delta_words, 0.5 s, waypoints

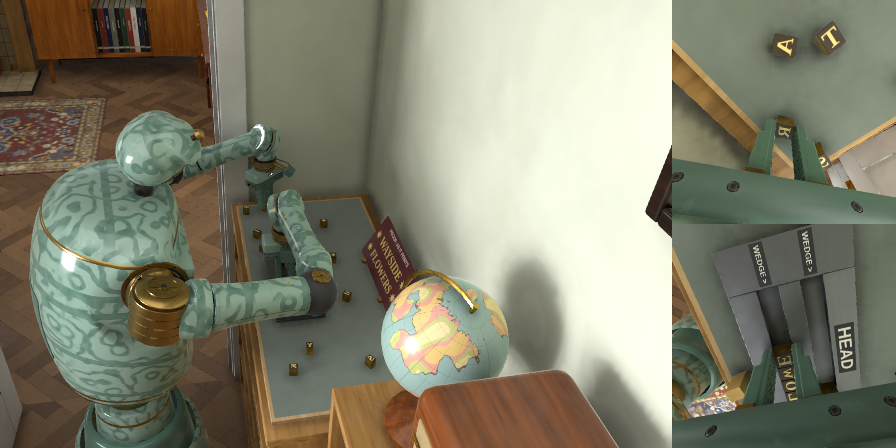R -73 1052 1253, -1 100 1, 98 0 21, 19. L -154 1060 1596, 0 100 -1, -64 0 -77, 19. Base. Camera 1941, 3 58 82, 100 -5 0

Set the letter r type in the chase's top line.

R down 2 near 2 cw 1 close 11 L down 2 tipaway 0 close 11 B500500500
